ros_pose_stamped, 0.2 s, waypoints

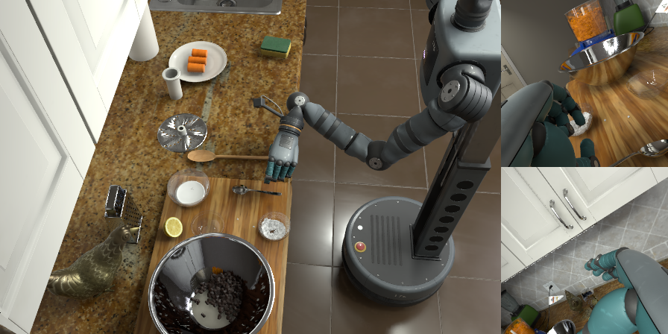R 315 -4 1488, 29 93 -23, 96 -26 13, 96, tips 15 -12 123, 21 106 124, 4 106 125, -13 107 122, -28 104 102. L 512 266 1009, 29 44 -85, 2 -89 -45, 8, tips 17 -30 107, 18 -64 108, 7 -43 74, -10 -40 67, -21 -40 60. Camera 418 1030 2169, 10 -57 -82, -99 -11 -4
right_pose: {position: {x: 0.3149, y: -0.0037, z: 1.4882}, orientation: {x: -0.600, y: -0.506, z: -0.521, w: 0.335}}
right_gripper: {position: 0.0960}
right_thumb: {thumb_x: 0.0149, thumb_y: -0.0120, thumb_z: 0.1231}
right_index: {index_x: 0.0211, index_y: 0.1056, index_z: 0.1242}
right_middle: {middle_x: 0.0039, middle_y: 0.1063, middle_z: 0.1253}
right_ring: {ring_x: -0.0125, ring_y: 0.1067, ring_z: 0.1216}
right_little: {little_x: -0.0281, little_y: 0.1043, little_z: 0.1022}
left_pose: {position: {x: 0.5122, y: 0.2663, z: 1.0090}, orientation: {x: -0.962, y: 0.026, z: -0.146, w: 0.231}}
left_gripper: {position: 0.0084}
left_thumb: {thumb_x: 0.0173, thumb_y: -0.0300, thumb_z: 0.1068}
left_index: {index_x: 0.0181, index_y: -0.0636, index_z: 0.1080}
left_middle: {middle_x: 0.0066, middle_y: -0.0432, middle_z: 0.0743}
left_ring: {ring_x: -0.0098, ring_y: -0.0397, ring_z: 0.0669}
left_little: {little_x: -0.0213, little_y: -0.0395, little_z: 0.0596}

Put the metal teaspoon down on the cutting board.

right_pose: {position: {x: 0.3150, y: -0.0036, z: 1.4881}, orientation: {x: -0.600, y: -0.506, z: -0.522, w: 0.334}}
left_pose: {position: {x: 0.5120, y: 0.2667, z: 1.0212}, orientation: {x: -0.947, y: 0.090, z: -0.146, w: 0.271}}
left_gripper: {position: 0.0083}
left_thumb: {thumb_x: 0.0172, thumb_y: -0.0302, thumb_z: 0.1068}
left_middle: {middle_x: 0.0066, middle_y: -0.0433, middle_z: 0.0737}
left_ring: {ring_x: -0.0098, ring_y: -0.0397, ring_z: 0.0666}
left_little: {little_x: -0.0210, little_y: -0.0393, little_z: 0.0590}
